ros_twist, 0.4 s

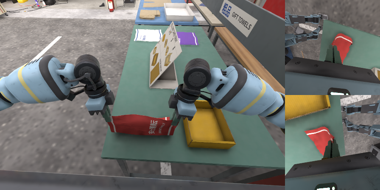R 399 -105 963, -18 15 -97, -98 0 18, 2. L 402 149 964, -19 -14 -97, 98 1 -19, 2. Base. Camera 143 4 1395, 66 3 -75, 5 -100 0

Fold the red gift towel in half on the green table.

right_twist: {linear: {x: -0.065, y: 0.002, z: -0.070}, angular: {x: 0.00, y: 0.13, z: 0.00}}
right_gripper: {position: 0.000}
left_twist: {linear: {x: -0.066, y: 0.001, z: -0.068}, angular: {x: 0.00, y: 0.15, z: 0.00}}
left_gripper: {position: 0.000}
cmd_vel: {linear: {x: 0.000, y: 0.000}, angular: {z: 0.000}}
